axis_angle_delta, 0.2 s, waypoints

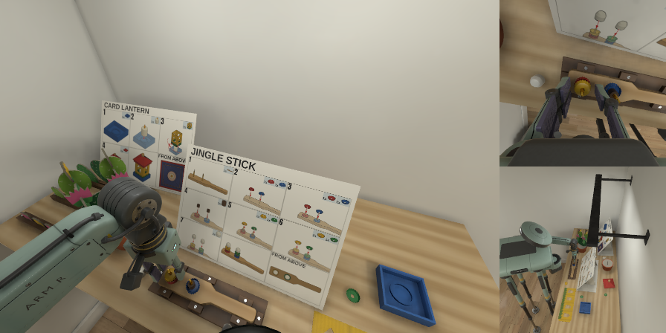R 455 193 56, 0 0 -100, -16 -99 0, 42. Base. Camera 242 0 545, 78 0 -62, 0 -100 0

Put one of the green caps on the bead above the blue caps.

position: 0.0 0.0 1.5; gripper: 4.5
base: 0.0 0.0 0.0
